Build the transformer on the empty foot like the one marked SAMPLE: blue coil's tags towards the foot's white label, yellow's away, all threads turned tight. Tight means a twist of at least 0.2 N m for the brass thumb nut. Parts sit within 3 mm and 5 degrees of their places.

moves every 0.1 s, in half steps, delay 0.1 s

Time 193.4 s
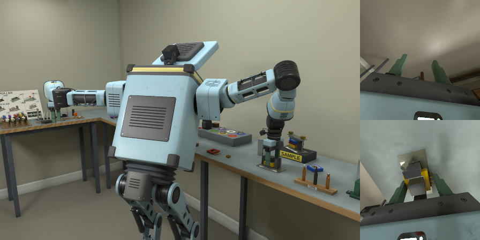C511 R616626598500600500578500562067e608513548 L299591700500600500503500400064e340545634

hold
hold
hold
R500488500
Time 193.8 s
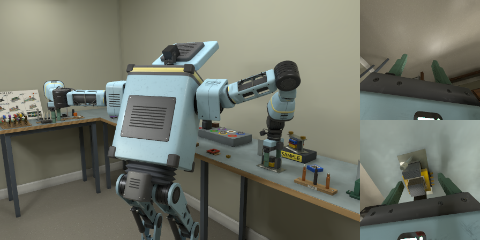C511 R616626598500600500578500562089e608513548 L300591700500600500503500400064e340545634

R500468500
R500438500
R500406500e450442473
R499388507500492500500e442444466
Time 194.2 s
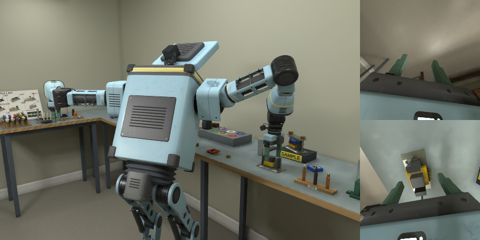C511 R616617597500600500578500562089e605508546 L300591700500600500503500400064e340545634

R495384519500480500500e448458469
R485404543500460500500
R477440573500438500500
R472472589498422501500
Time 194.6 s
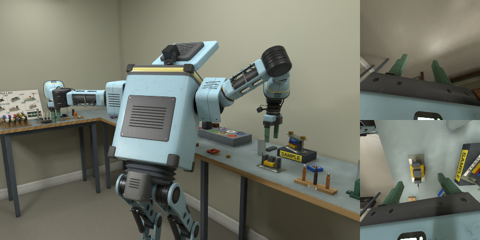C511 R614594604501600500563499578089e595499540 L299591700500600500503500400064e340545634

R472488589499418503500
R472496585501418502500
R472500580503420501500
R471500571502428499500e551566554
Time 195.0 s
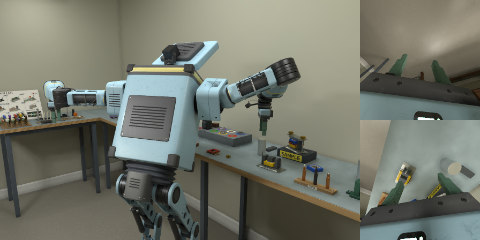C511 R607591625500600500499500600089e610514552 L300591700500600500503500400064e340545634

R470500561502438499500e537544553
R471500551503444501500e519506554
R467498551501440502500e507470565
R454498558500430500500
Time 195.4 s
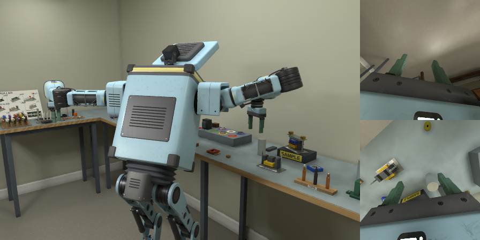C511 R600591637500600500454500589089e615516565 L300591700500600500503500400064e340545634

R442500560502422499500
R432500554503420501500
R427500546501420502500
R423500539501418502500
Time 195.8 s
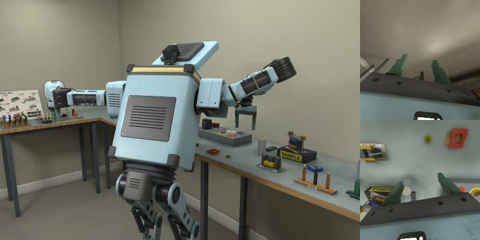C511 R588592648500600500416500554089e614509579 L300591700500600500503500400064e340545634

R419500532501418502500
R418500525501418502500
R418506521500420500500
R417514519500420500500e486508577
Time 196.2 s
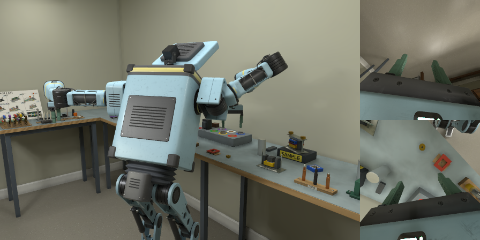C511 R570592655500600500400500495089e610503596 L300591700500600500503500400064e340545634

R417532519501424502500e500548582
R419560520501432502500e505582594
R434576517501450502500e503596588
R459574509501474502500e507592558
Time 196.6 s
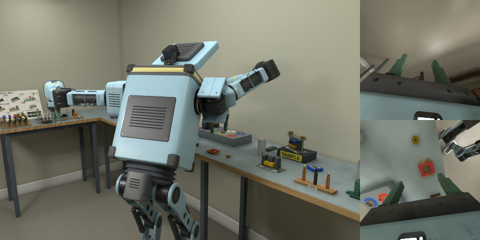C511 R552602659500600499417500444089e608511615 L300591700500600500503500400064e340545634

R484560504e506570531
R496542500e507540512
R500522500e499520507
R500512500
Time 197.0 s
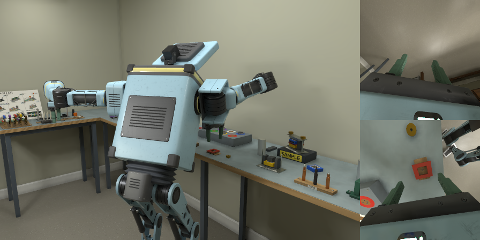C511 R548613660500600500421500438089e609527625 L300591700500600500503500400064e340545634

R500506500
R502504499500500500500
hold
R500500500
hold
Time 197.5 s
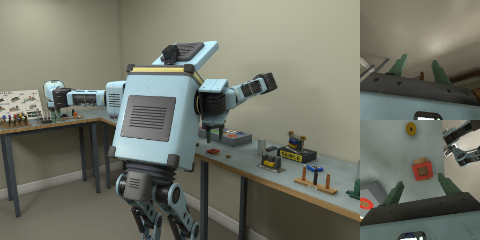C511 R548614660500600500421500438089e609527625 L300591700500600500503500400064e340545634

R499506498
R494520494
R492532491
R493534492500498500500
R494534494
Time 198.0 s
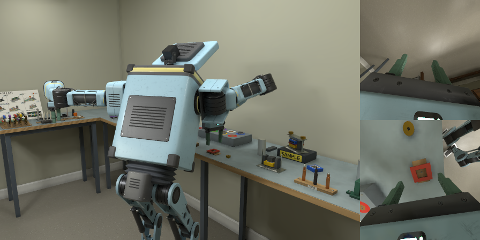C511 R547618659500600500421500438089e609529626 L300591700500600500503500400064e340545634

R498536497
R499536498
R500532500
R499524498e502518503
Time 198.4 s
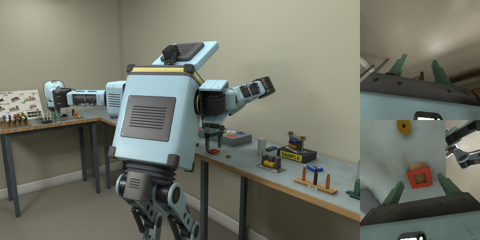C511 R547626658500600500422500438089e608533629 L300591700500600500503500400064e340545634

R500510500e502514499
hold
hold
hold
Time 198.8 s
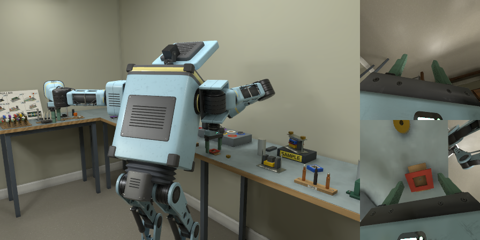C511 R546629658500600500422500438089e608536630 L300591700500600500503500400064e340544634

R500500500500500500460
R500500500500500500460
R500500500500500500460
R500500500500500500460
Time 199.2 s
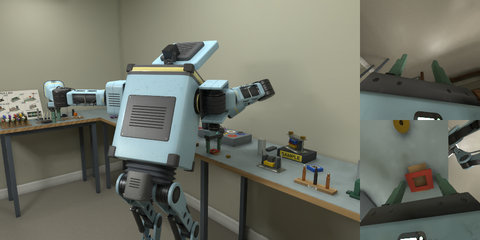C511 R546629658500600500422500438070e608536630 L300591700500600500503500400064e340544634

R500500500500500500490
R500500500500500500490
R500490500500500500490
R500470500
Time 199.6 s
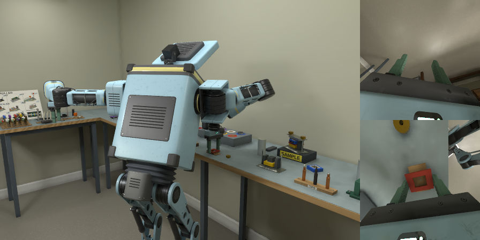C511 R546629658500600500422500438061e608536630 L300591700500600500503500400064e340544634

R500444500
R501412502
R507390501e509436458
R519384496e516444443
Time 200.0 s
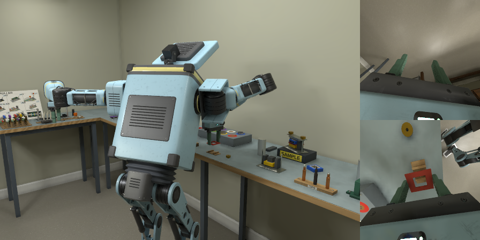C511 R547610658500600500422500438061e609524624 L300591700500600500503500400064e340545634

R544396489e527460421
R579420485e538480396
R606454480e543514384
R618474477e539532382
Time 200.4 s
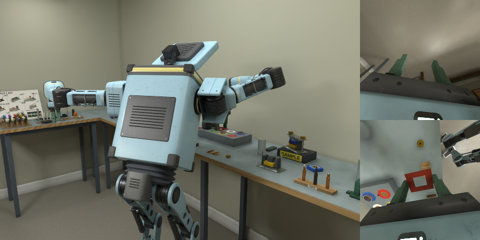C511 R562593655499600500422500438061e617521602 L300591700500600500503500400064e340545634

R621490471e531542384
R621500462e521552387
R616504449499498498500
R607504433
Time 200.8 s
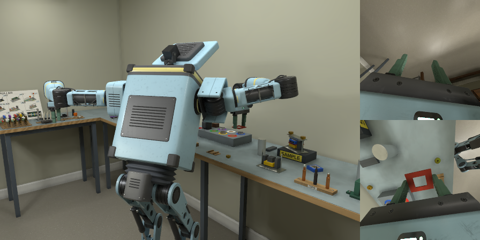C511 R588591647499600500422499437061e622531577 L300591700500600500503500400064e340545634

R594502418
R578502401
R563504391
R550506385499500498500e445604391
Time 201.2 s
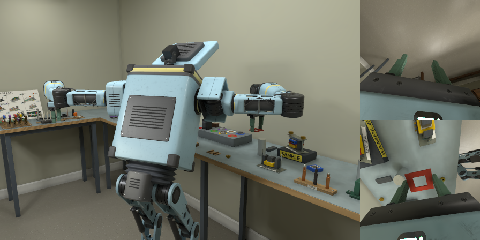C511 R605591626499600500422500437061e616551551 L300591700500600500503500400064e340545634

R542514382e433584398
R537528383e422552394
R532540397e425518407
R523548430e442502434
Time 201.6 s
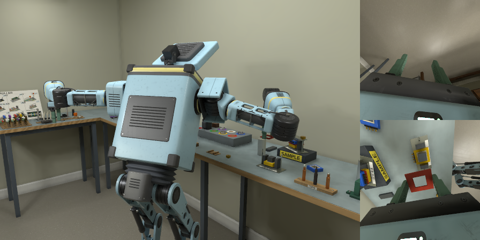C511 R613596602499600501423500437061e601563529 L300591700500600500503500400064e340545634

R514548460e462502462
R506536483e480504481
R502524495e492502493
R502514499e498496497
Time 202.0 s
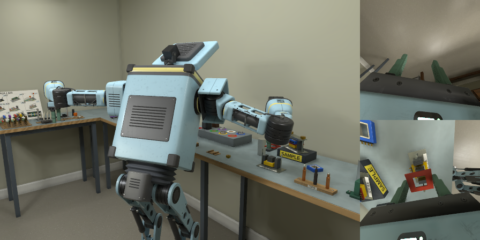C511 R615604597500600500422500437061e595564523 L300591700500600500503500400064e340545634

R500508500e498498497
R500504500
hold
hold
hold
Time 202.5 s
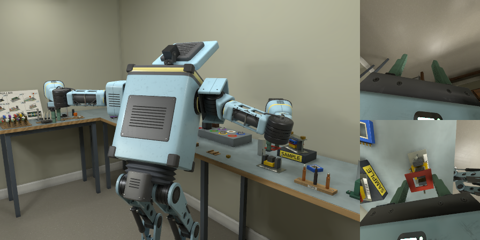C511 R615606597500600500422500437061e595564523 L300591700500600500503500400064e340545634

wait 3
R497516499
R496534500500502500500
R496546500
R497548499
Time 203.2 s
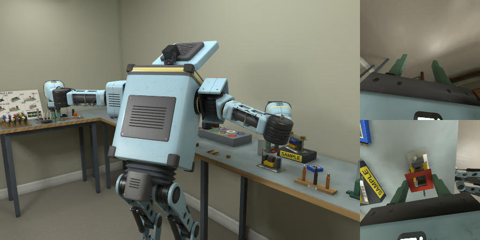C511 R614610597500600500422500438061e595564523 L300591700500600500503500400064e340545634

R500538500
R500526500
R500524500
R500528500
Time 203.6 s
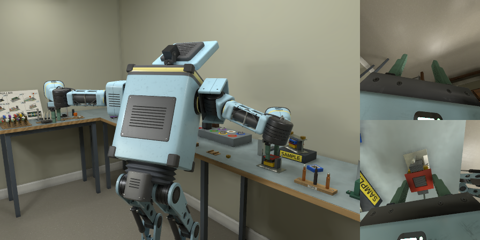C511 R614619597500600500422500438061e594565522 L300591700500600500503500400064e340545634

R500526500
R498518501
R500510500
hold
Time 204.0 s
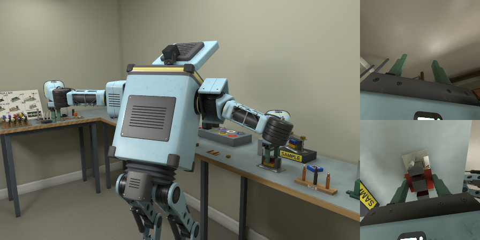C511 R614623597500600500422500438061e594565522 L300591700500600500503500400064e340545634

hold
hold
R500500500
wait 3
R500500500500500500531
hold
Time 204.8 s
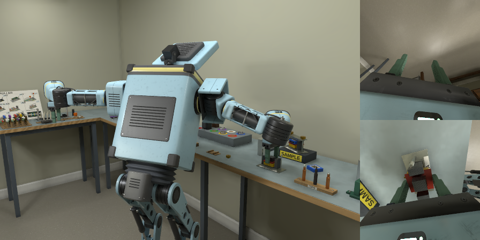C511 R614623597500600500422500438061e594565522 L300591700500600500503500400064e340545634

hold
hold
hold
hold
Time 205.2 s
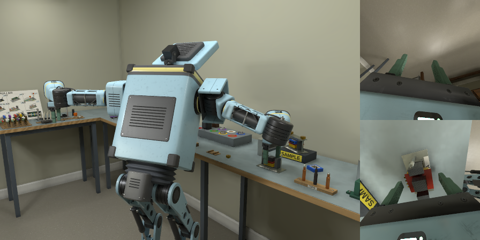C511 R614623597500600500422500438092e594565522 L300591700500600500503500400064e340545634

R500494500
R500478500
R500452500
R500418500
R506398499500510500500
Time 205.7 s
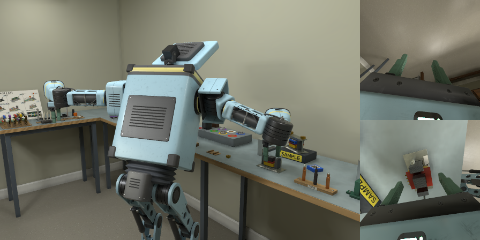C511 R614615597500600500422500438092e594565522 L300591700500600500503500400064e340545634

R520398498500534500500e519474510
R538414495500558500500e522464511
R555444492498572501500
R570470490498578501500
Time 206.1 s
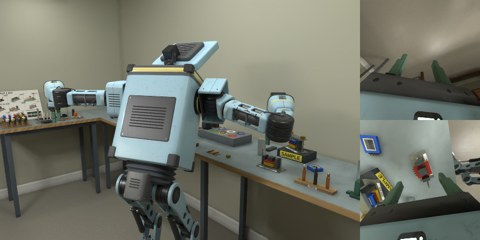C511 R620595596500600500407500464092e598560525 L300591700500600500503500400064e340545634

R577486491500580500500
R576494489499580498500
R576498489499578498500
R576502489499578498500e517488518
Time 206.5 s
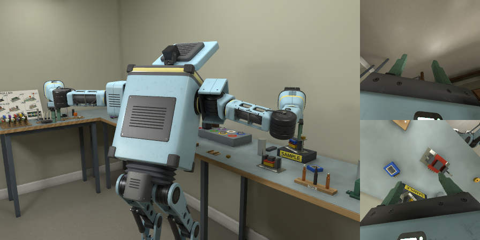C511 R636592593500600500403500523092e602559528 L300591700500600500503500400064e340545634

R575508490500580500500e516486516
R575516490499580498500e518488520
R571526488499578498500e519490521
R566540491499576498500
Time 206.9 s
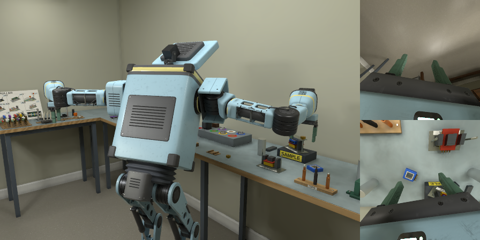C511 R652594591500600500433500574092e606556533 L300591700500600500503500400064e340545634

R557562491499572498500
R544574493501560497500
R528572496502534499500
R511558499500512500500
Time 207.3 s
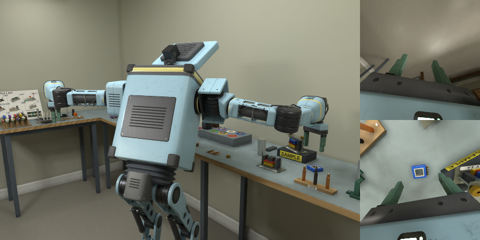C511 R664608589500600500475500597092e608556536 L300591700500600500503500400064e340545634

R503538501
R500522500
R500512500
R500506500
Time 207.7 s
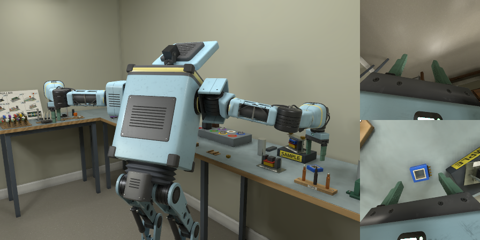C511 R665615589500600500478500597092e608556537 L300591700500600500503500400064e340545634

R500502500
hold
hold
R501518502
R503538505
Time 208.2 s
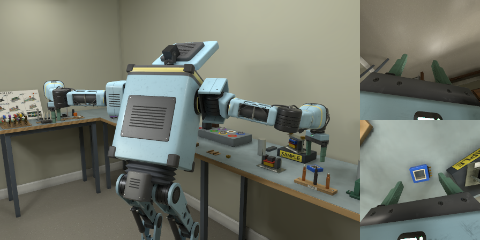C511 R665616589500600500477500597092e608556537 L300591700500600500503500400064e340545634

R503554505
R503560505
R501548502
R500530500
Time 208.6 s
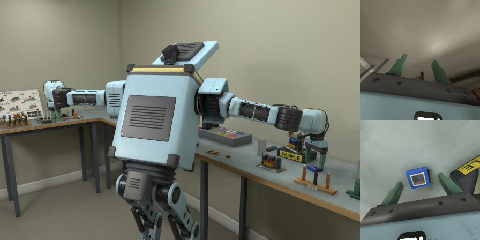C511 R665626590500600499477500597092e610556539 L300591700500600500503500400064e340545634

R500514500
hold
hold
R500500500502500499460
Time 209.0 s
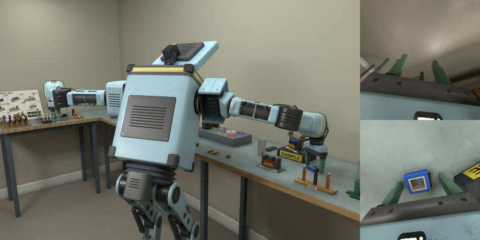C511 R665630590500600500477500597092e610556540 L300591700500600500503500400064e340545634

R500500500502500499460
R500500500500500500460
R500500500500500500460
R500496500500500500490
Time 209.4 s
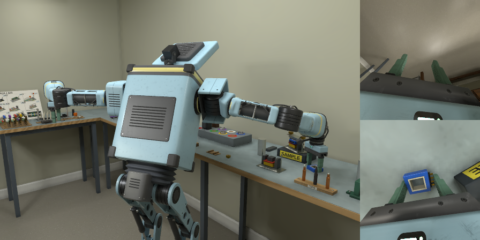C511 R665630590500600500477500597067e610556539 L300591700500600500503500400064e340545634

R500480500500500500490
R501456502500500500490
R501424502
R500398500498496501500
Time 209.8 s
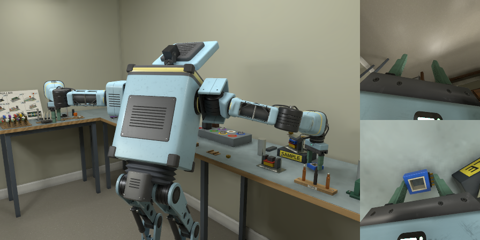C511 R665624591500600500477500597067e609557538 L300591700500600500503500400064e340545634

R494386501498476501500e496492493
R486390503500454500500e501488497
R471412502500438500500
R456436504498426501500
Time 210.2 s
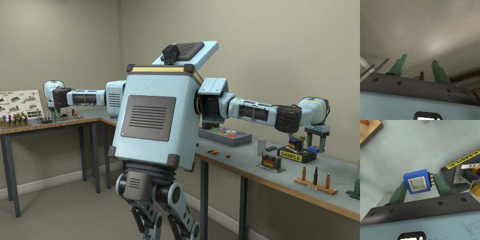C511 R663600591500600501455500589067e608556536 L300591700500600500503500400064e340545634

R444456506498420501500
R434468509500420500500
R429480508501422502500
R426488507501422502500e482494476
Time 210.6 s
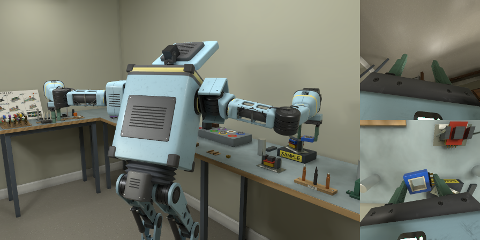C511 R650591592501600500413501549067e605559532 L300591700500600500503500400064e340545634

R426494507501420502500e480488472
R424498508498420501500e482494476
R424502508500420500500
R424508508501422502500
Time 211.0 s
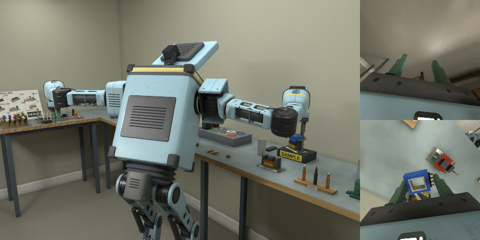C511 R636591594501600500400501499067e601557528 L300591700500600500503500400064e340545634

R422520507501424502500
R420532508501430502500
R435540507501454502500
R457546506500478500500
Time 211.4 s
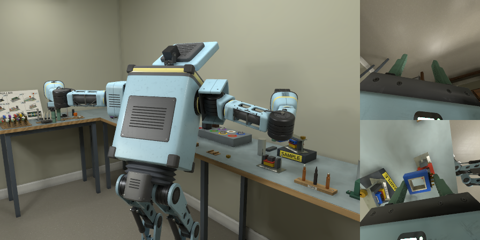C511 R617596596500600500419500441067e596560523 L300591700500600500503500400064e340545634

R478540501
R491526500e493496492
R498514501
R500508500
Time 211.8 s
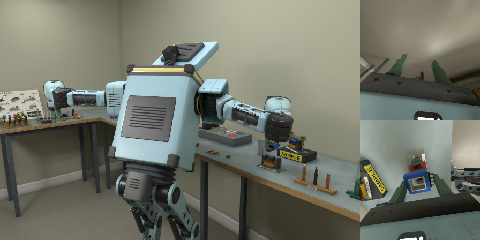C511 R613603596501600500422500437067e594561522 L300591700500600500503500400064e340545634

R502506499
hold
R500500500
hold
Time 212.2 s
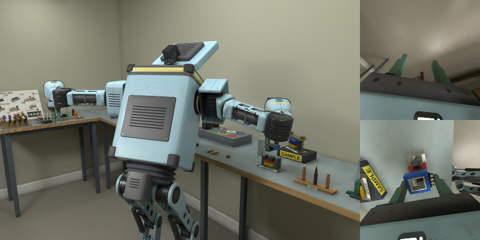C511 R613605596500600500422500437067e594560521 L300591700500600500503500400064e340545634

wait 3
R498512501
R498528501
R498542501
R499548498
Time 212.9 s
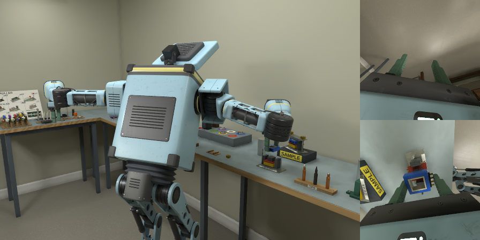C511 R613608596500600500422500437067e594560521 L300591700500600500503500400064e340545634

R499538498
R500524500
R500520500
R500524500
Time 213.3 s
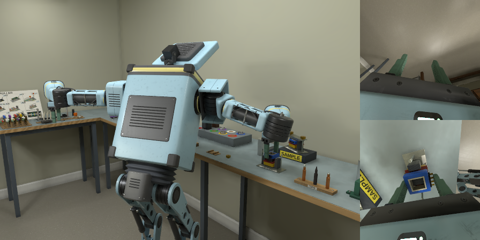C511 R613617596501600500422500437067e594561521 L300591700500600500503500400064e340545634

R500522500501500502500
R500516500
hold
hold
